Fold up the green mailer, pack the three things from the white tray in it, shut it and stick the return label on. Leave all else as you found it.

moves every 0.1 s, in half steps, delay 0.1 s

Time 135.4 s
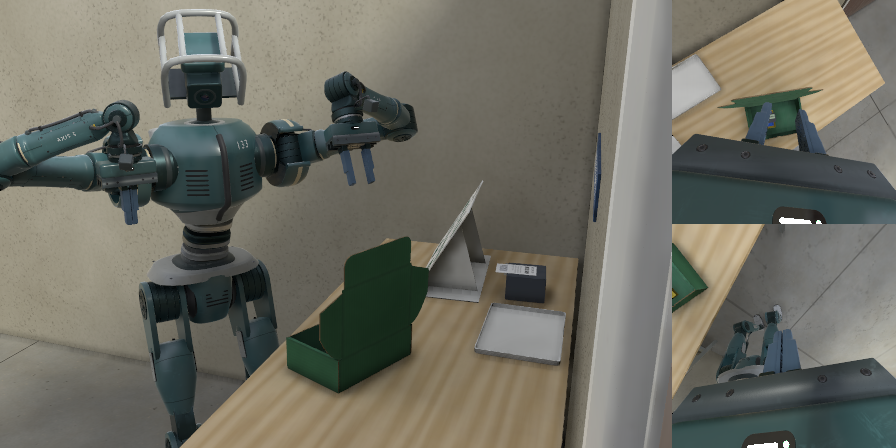C517 R395599587500600499414500448000e324570585 L514584605519588457408500460035e542562688

R500480500e497474501 L500480500e501474503
R500490500e500488500 L500492500
hold
hold
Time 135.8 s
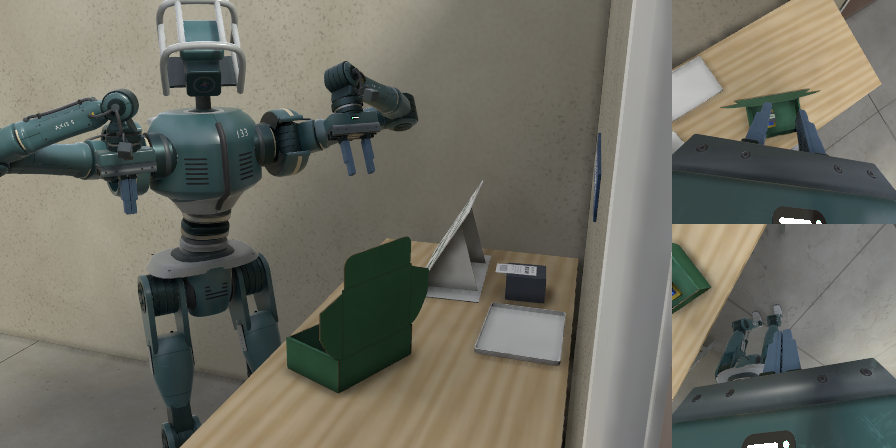C517 R395594587500600500414500448000e324564585 L514579605519588457408500460035e542556689

L500498500
hold
hold
B498498507
B493494522
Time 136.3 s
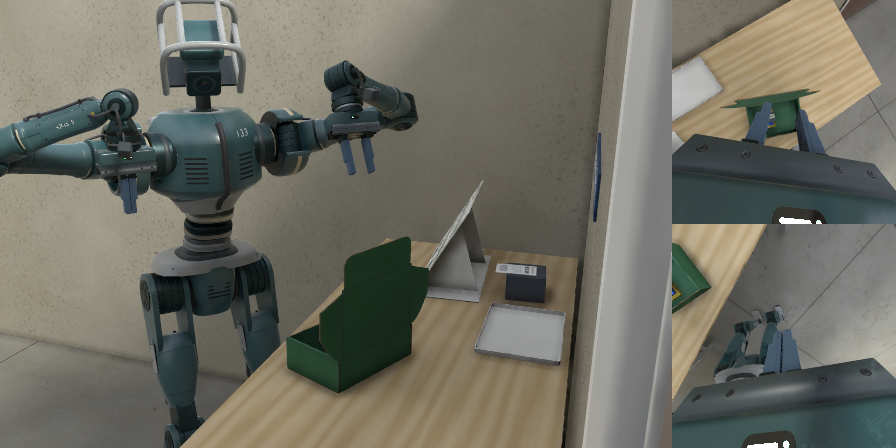C517 R395594587500600500414500448000e324564585 L514579605519588457408500460035e542556689

B487488540
B482484554
B480482561
B481483558
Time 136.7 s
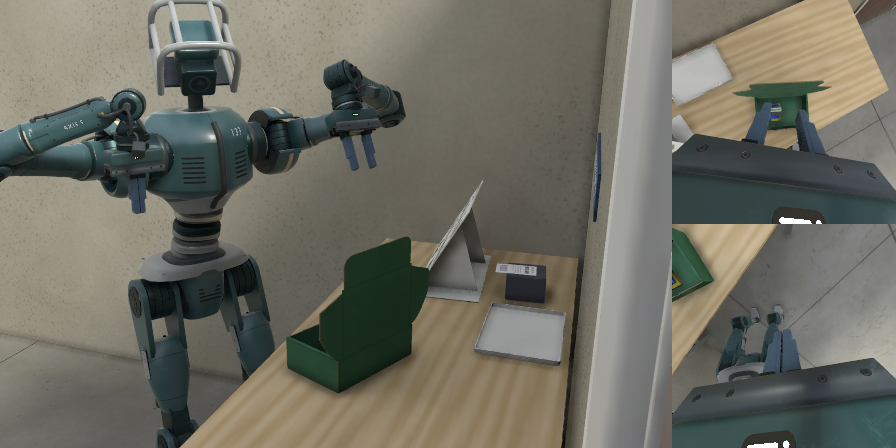C517 R400594587500600500421500438000e328564578 L516579620525588459414500449035e535556703

B484486546
B490492528
hold
hold
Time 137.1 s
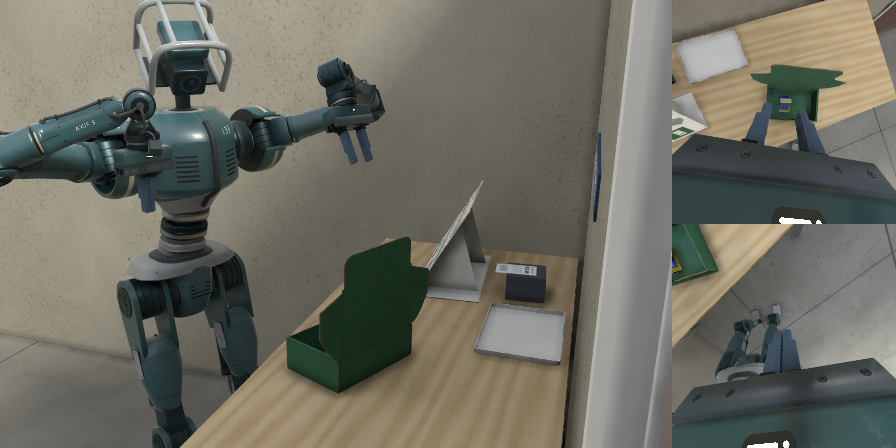C517 R404594589500600500429500429000e335564570 L515579635529588462421500439035e523556722

hold
hold
hold
hold
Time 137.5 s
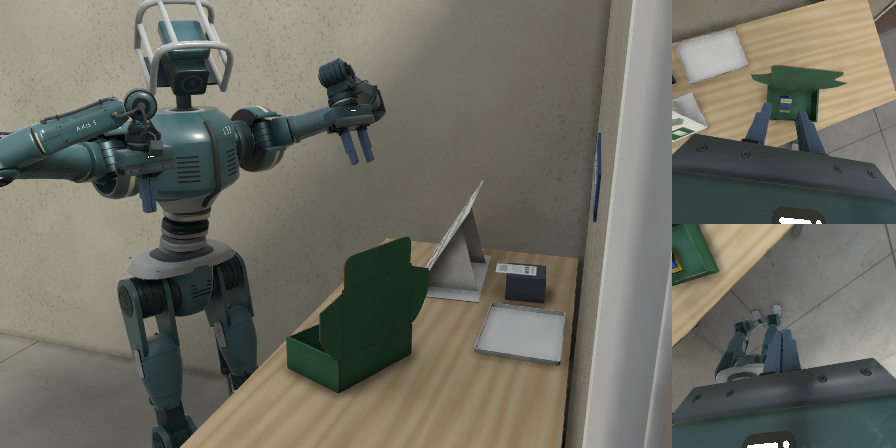C517 R404594588500600500429500430000e336564570 L516579634529588462420500439035e523556722

hold
R533494482499484493535 L502472481502514501500
R566486462497466488500 L507444461502530501500
R594484444495454482500 L517438444503546503500
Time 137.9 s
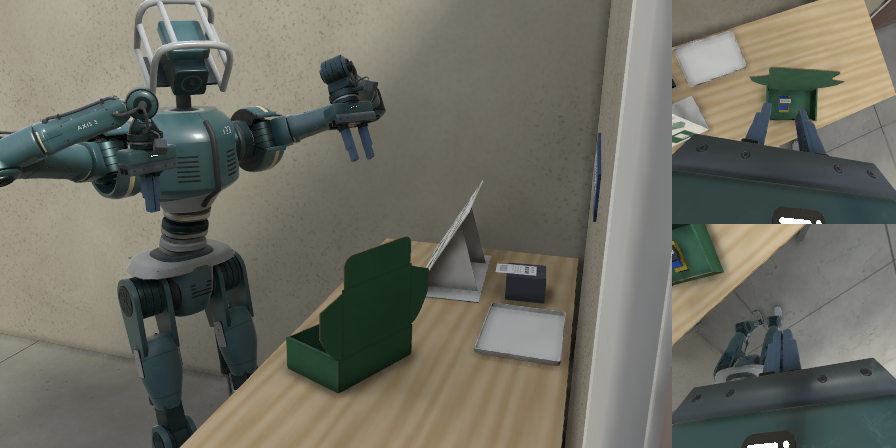C517 R408593586504600499434502424006e337564570 L516575632526588461417501445035e523555721

R610486438494450480500 L529450438503558503500
R615492436495452478500e560494484 L541484444504562502500
R615496436496452476500 L550518453504564500500
R614502438496452476500 L559558468504562500500
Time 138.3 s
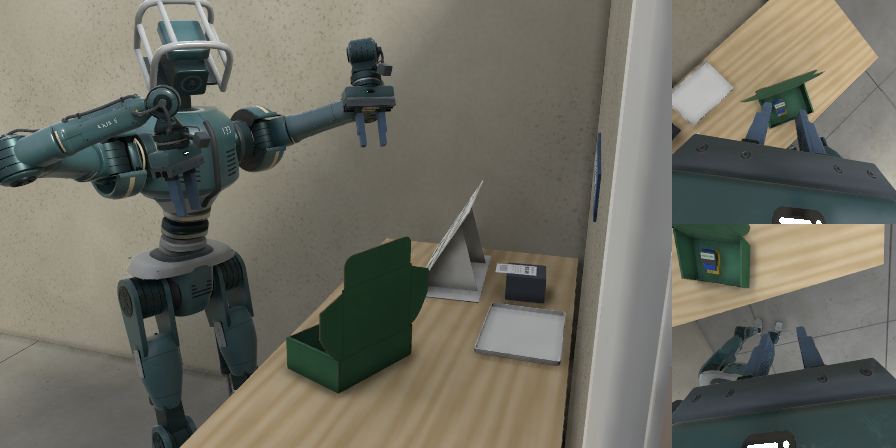C517 R431591574518598500465507407035e349563566 L523568620507590457402499482035e522554711

R616510439497452474500 L564582481504560500500
R616522444497454472500 L563598496503554499500e510546492
R613532446499454473500 L559602505503548497500
R608546453501452470500 L553604514503544497500
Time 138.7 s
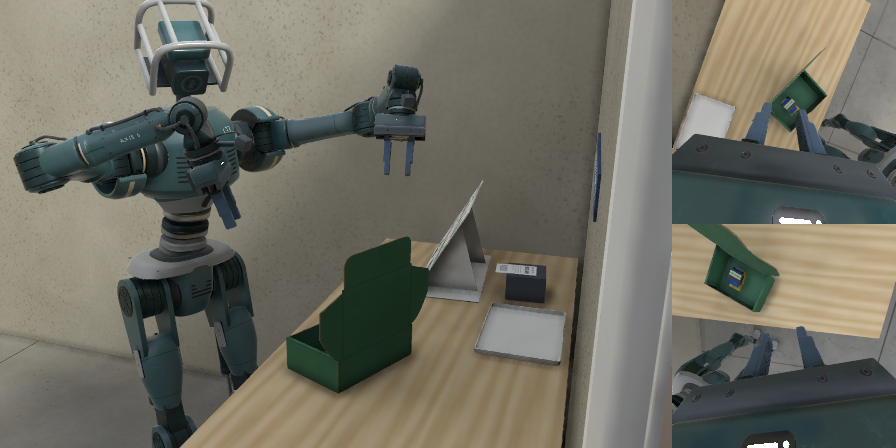C517 R455594561534594508500509400035e363566563 L535586617489591460403498523035e523563706

R603560459502452468500e563544498 L552606517503540497500
R592576468504454467500 L551606523501538498500
R581588478507454466500 L549604527501536498500
R565604493509456467500 L547604533502534496500
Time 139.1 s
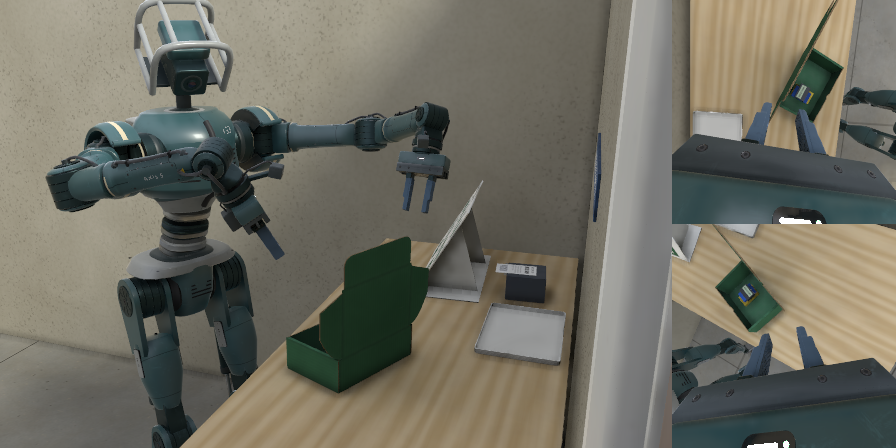C517 R475607554548584525535508407035e377574563 L546608621479592467414498550035e524573705

R549612503510460469500 L544600534503532497500
R534616513511462472500 L538588533503528497500e497524488
R521614521512466475500 L528568526501522498500
R509600524510474478500e534558522 L517536516501512498500
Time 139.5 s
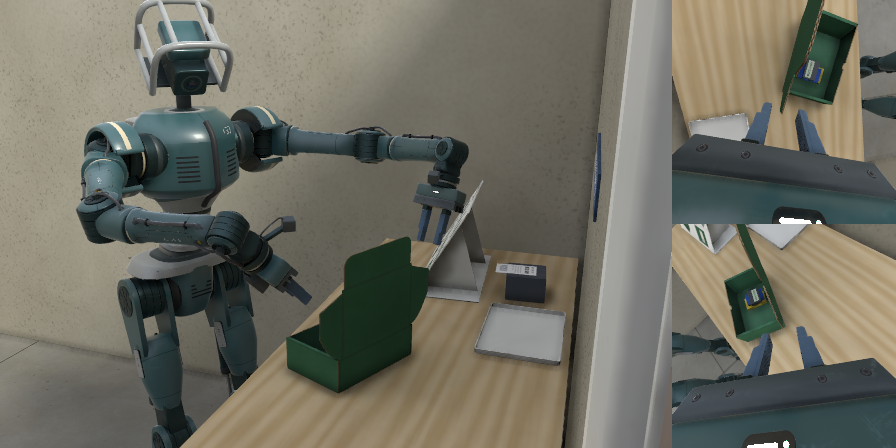C517 R484630555554570547562504421035e388591566 L554628628473593474427498568035e524581703

R502580521508480484500 L506512507
R499544513504490491500
R499516506502496496500 L498500499500500500500
R500500500
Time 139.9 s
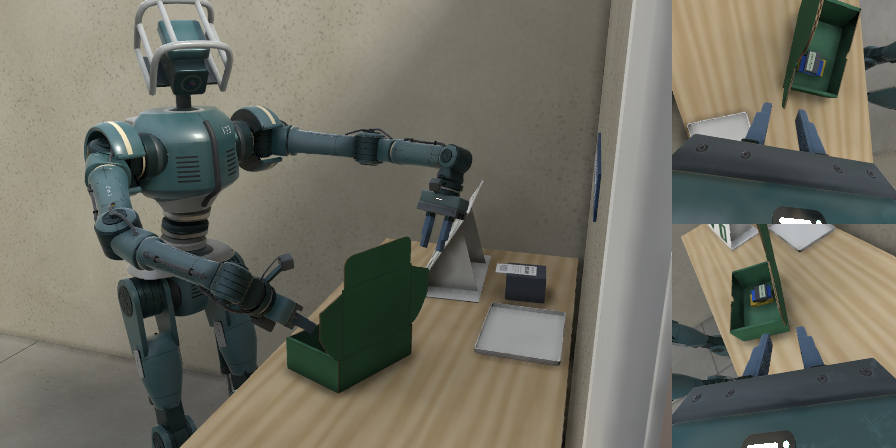C517 R485644558555561556571502429035e394601571 L556631629473593475429498570035e524582702

hold
hold
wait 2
R517514516 L488526497
R531530532500498500490 L478550494500498500487
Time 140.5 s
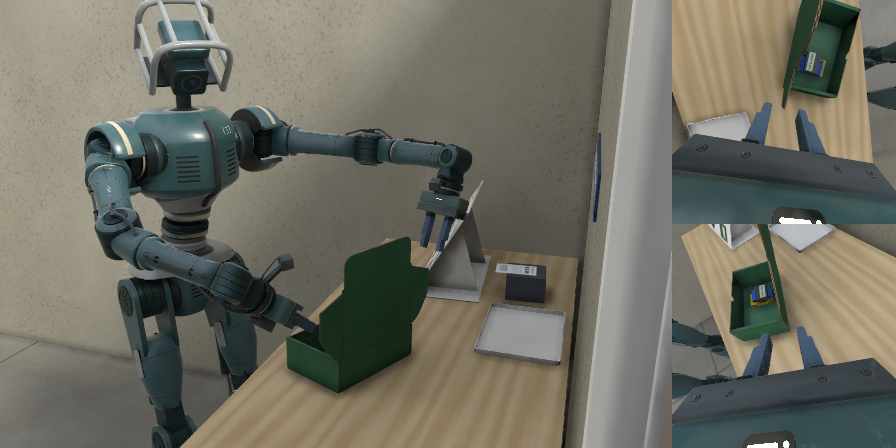C517 R485644558555562557571501430035e394601571 L556631629473593475429498570035e524582702

R539538540 L477562492
R535534534 L484554488
R530532531 L483552485
R526528525500500500475 L484546486500500500486
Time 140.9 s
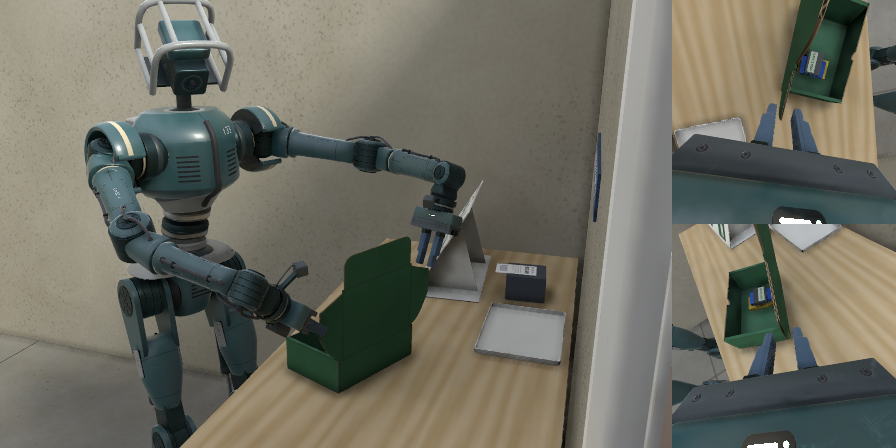C517 R492651565554561557572502430025e400604574 L552641628473593474428498570022e524588703

R517516516 L491530491
hold
hold
R498500499
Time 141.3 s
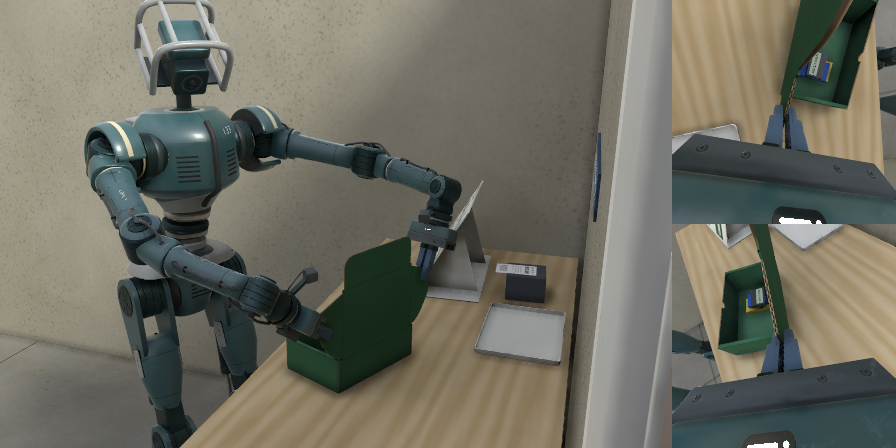C517 R495654569554561557572502430003e403606577 L549648626473593474428498570005e523591702

hold
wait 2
R498502499500502500500 L499500502500498500500
R496502505496512498500 L495502506497484497500
R489502510495526496500e417516466 L489502510495470496500
